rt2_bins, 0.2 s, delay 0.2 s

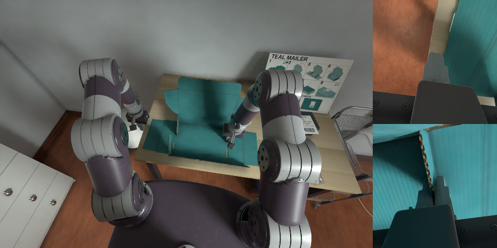R 460 -139 772, 18 0 -98, 2 -100 0, 7. L 434 320 790, -1 -2 -100, 1 -100 2, 0. Base. Camera 11 13 1531, 54 9 -83, 17 -99 0

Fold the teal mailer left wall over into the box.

0 128 128 128 128 128 128 255 128 128 121 128 128 128 255 128 128 128
